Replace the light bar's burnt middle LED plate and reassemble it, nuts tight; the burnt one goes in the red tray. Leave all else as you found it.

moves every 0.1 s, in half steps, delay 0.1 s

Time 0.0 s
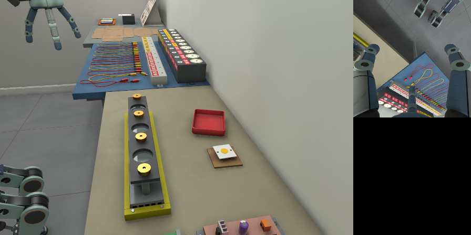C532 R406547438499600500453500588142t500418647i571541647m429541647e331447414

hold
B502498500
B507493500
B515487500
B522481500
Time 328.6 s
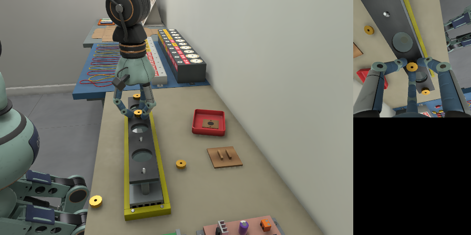C532 R474580384500600500417500556025t500480646i518510646m482510646e414456397

R500500500500544500500t500499500i497499500m504498500
R498500501502594499500i496498501m499500500
R500500500502616499500t500506498i494497498m506496497
R500500500500618500500t500513495i488494493m513492493
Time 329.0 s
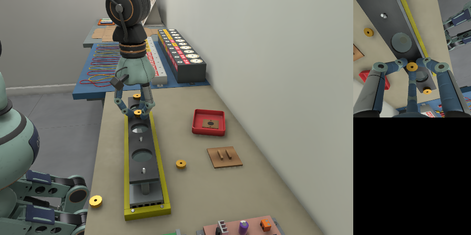C532 R474579384500600501448500586023t500479647i516508647m484510647e414455397

R500500500500618500500t500517493i482490488m519488488
R500500500502616499500i482491489
R500500500502618499500
R500500500503620501500t500513493i482493490
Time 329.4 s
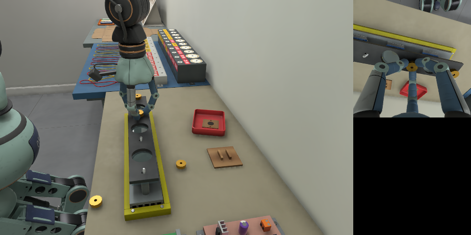C532 R474580384501600500533500594018t500483646i515507646m486510646e414455397

R501500502503620501500
R500498500502620499500
R500498500500616500500
R500500500500618500500
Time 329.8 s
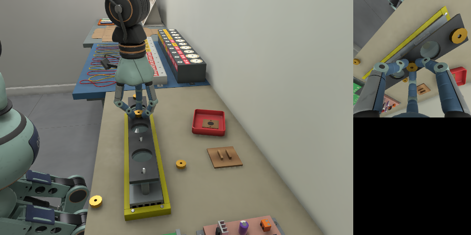C532 R474580384501600500595499533018t500483646i515507646m486510646e414456397

R500500500502618499500
R500498500502618499500
R500498500502618499500
R500500500502618499500
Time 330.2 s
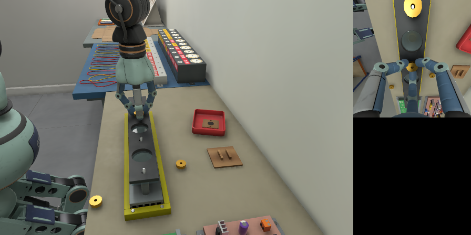C532 R475580384500600500585500448018t500483646i515507646m486510646e414456397

R500498500502620499500
R500498500500618500500i482494490m518487489
R500500500500618500500
R498498501502618499500
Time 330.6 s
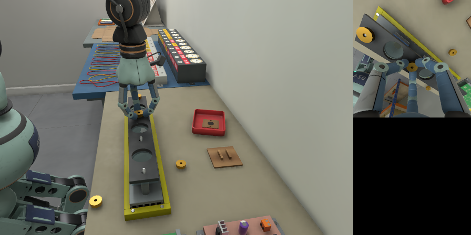C532 R475580384500600499512499401018t500483646i515508646m486510646e414456397

R498498501502618499500
R498500501502620499500
R498498501500618500500
R498498501500618500500t500510496i486495493m514490492
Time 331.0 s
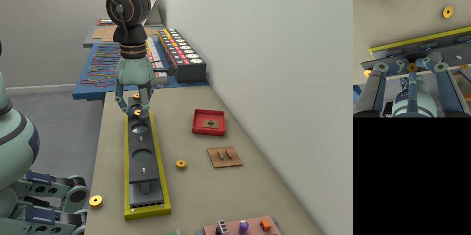C532 R475580384500600500430500429018t500483646i515508646m486510646e414456397

R498500501502618499500t500504499i495498498m505497498
R498498501502610499500t500499500i501501500m499501500
R500500500500568500500t500497500i502502500m497502500
R500500500500526500500t500496499i503503500m496502500
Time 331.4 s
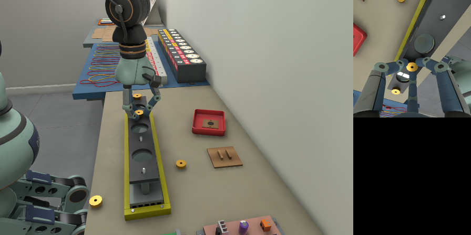C532 R474580384500600500400500502022t500481646i517508646m485511646e414456397

hold
hold
Rt500499500i502501500m497500500
Rt500498501i501501500
R500500500500490500500i501502500
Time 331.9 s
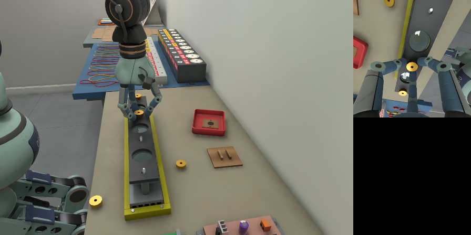C532 R474580384500600500400500507029t500478645i520511646m481513646e414456397

R500500500498450501500m498500500
R500500500498406501500
R501500502498384501500t500499500i501500500
R500500500498382501500
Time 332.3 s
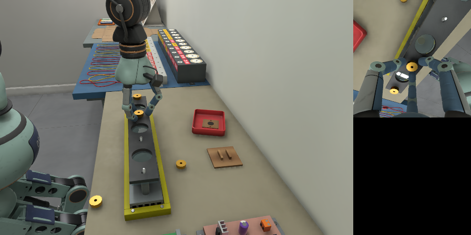C532 R474580384500600500408500460032t500476646i521512646m479512646e414456397

R500500500498382501500
R500500500500384500500
R500500500500382500500
R500500500500380500500
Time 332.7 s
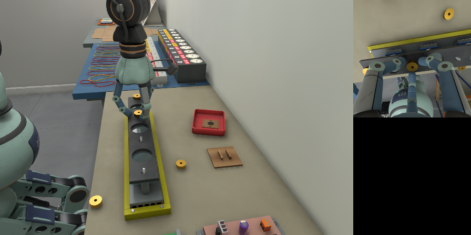C532 R475580384500600499462499407033t500475646i521512646m479512646e414456397

R500500500498380501500
R500500500498384501500
R500500500500380500500
R500500500500380500500
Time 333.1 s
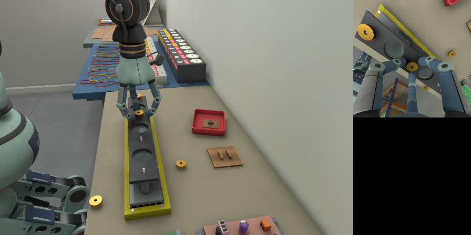C532 R475580384501600499558499418033t500475646i521512646m479512646e414455397

R500500500498382501500
R500500500498382501500
R500502500500380500500
R500502500500382500500
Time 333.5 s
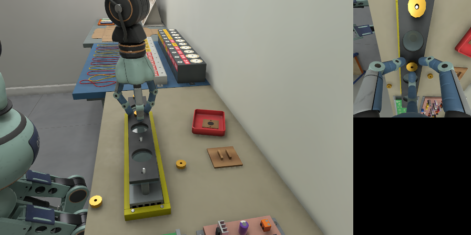C532 R475580384501600500600499494033t500475646i521512646m479512646e414455397

R499500498498380501500
R500498500498382501500
R500500500498382501500
R500500500500382500500
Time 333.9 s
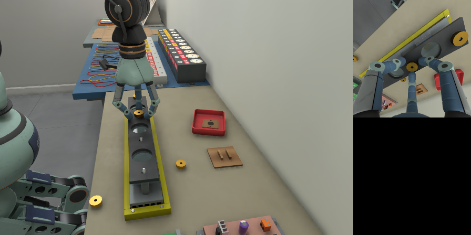C532 R474580384500600501567499574033t500475646i521512646m479512646e414456397

R500500500500380500500
R500500500498384501500
R500500500497382499500
R500500500500380500500t500504500i496498500m504498500
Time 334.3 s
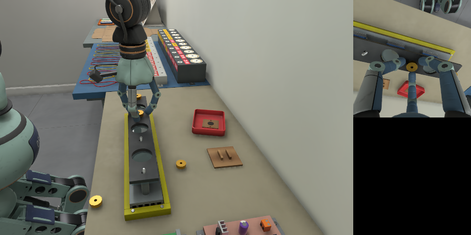C532 R474580384499600501484499599033t500475646i521512646m479512646e414456397

R500500500500382500500
R500500500500392500500t500504500i496498500m504498500
R500500500500430500500t500504500i496498500m504498500
R500500500500482500500t500504500i496498500m504498500
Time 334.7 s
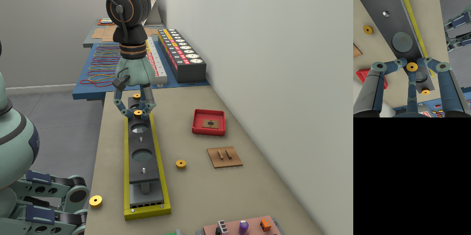C532 R474580384499600501417499556025t500479646i518510646m482511646e414456397

R500500500500546500500t500499500i496498500m504497500
R500500500500594500500t500501499i499499499m501499499
R500500500500616500500t500507497i492496496m507495496
R500500500500616500500t500514495i485493492m514491492
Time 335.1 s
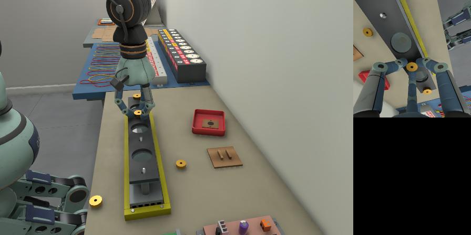C532 R474580384499600501448499585022t500480646i516508647m484510647e414456397

R500500500500618500500t500516493i481490489m518489489
R500500500502618499500
R500500500502618499500m517488489
R500498500500618500500i482492490
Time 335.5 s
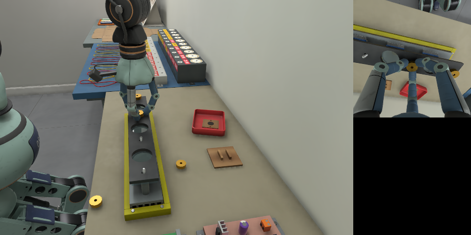C532 R474580384500600501533499594018t500483646i515507646m486510646e414456397

R500498500500618500500i482493490
R500500500502618499500
R500500500502620499500
R500498500502618499500
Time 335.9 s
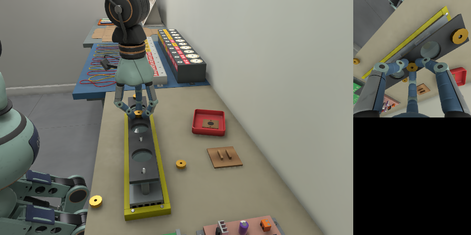C532 R474580384501600500595499533018t500483646i515507646m486510646e414456397

R500498500502616499500
R500500500502618499500
R500500500500618500500
R500498500501618502500i481493490m516487490
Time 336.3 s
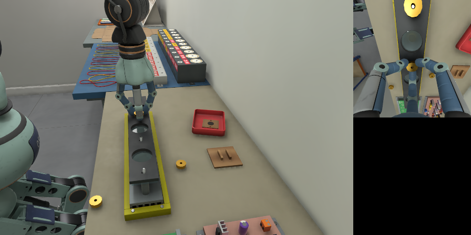C532 R474580384501600500585499447018t500483646i515507646m486510646e414456397

R500498500502616499500
R500500500502616499500
R498500501502618499500
R498498501500620500500
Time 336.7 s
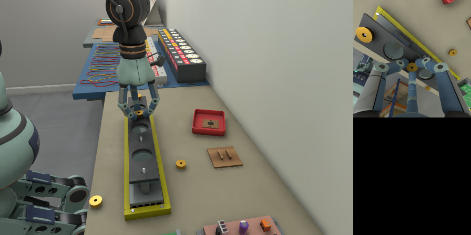C532 R475580384500600500524500403018t500483646i515508646m485509646e414456397

R498498501500620500500
R498500501500618500500
R498500501502618499500
R498498501502618499500t500510495i485495492m512490492
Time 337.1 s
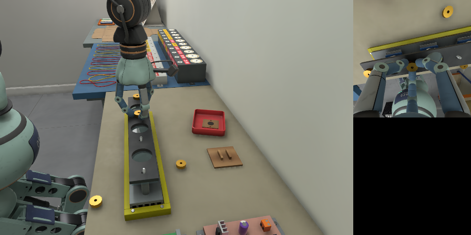C532 R475580384500600499431499428019t500483646i515508646m485509646e414456397

R498498501500618500500t500503499i495498498m504496498
R498500501500610500500t500499500i501500500m499501500
R498500501500568500500t500497500i503502500m497502500
R500500500500526500500t500496500i504503500m496503500
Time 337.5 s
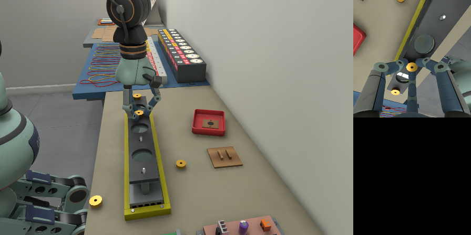C532 R474580384500600500400500501022t500480647i517508646m484510646e414456397

hold
Ri503502500m497501500
Rt500498500
Ri501501500
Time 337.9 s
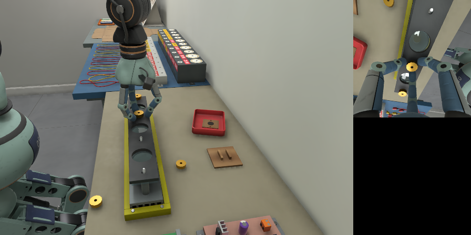C532 R474580384500600500400500507030t500477646i520511646m480512646e414456397

R500500500500492500500m499500500
R500500500500450500500i501501500
R500500500500406500500
R500500500500386500500
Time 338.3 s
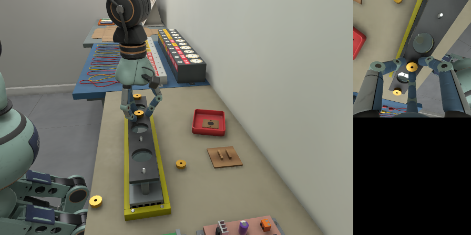C532 R474580384500600500404500471032t500476646i521512646m479512646e414456397

R500500500500382500500
R500500500500380500500
R500500500498380501500
R500498500498380501500
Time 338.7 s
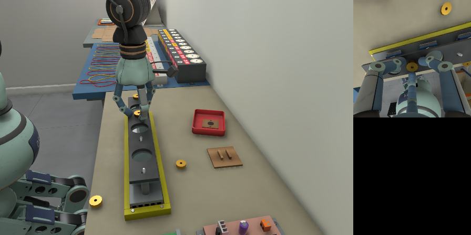C532 R474580384500600500462500407033t500476646i521512646m479512646e414456397

R500500500500380500500
R500500500500382500500
R500500500500382500500
R500500500500382500500
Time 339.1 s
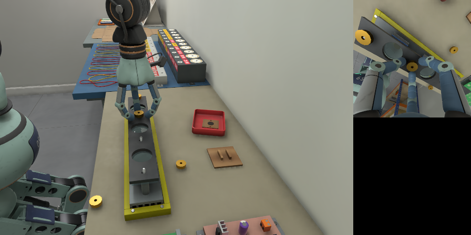C532 R474580384500600500549500413033t500476646i521512646m479512646e414456397

R500500500498384501500
R500500500498380501500
R500500500500382500500
R500500500500382500500
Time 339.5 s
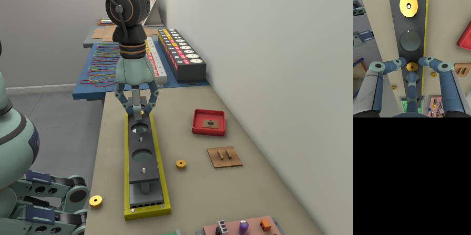C532 R474580384500600500599500484033t500476646i521512646m479512646e414456397

R500500500498382501500
R500500500498380501500
R500500500500382500500
R500500500500384500500
